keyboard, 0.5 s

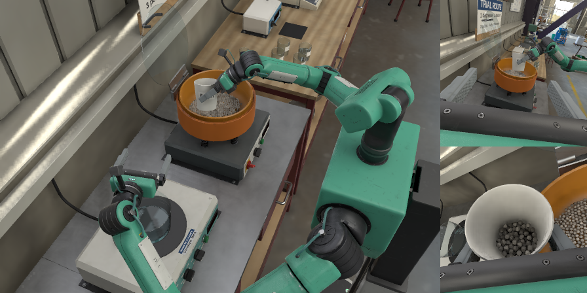R -62 1054 1205, -79 60 -10, 17 37 91, 83. L -205 880 753, 19 9 98, 98 -1 -19, 110. Camera 1438, -1 74 67, 100 1 0

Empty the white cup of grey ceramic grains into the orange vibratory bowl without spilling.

R> f1 k1 e1 x3
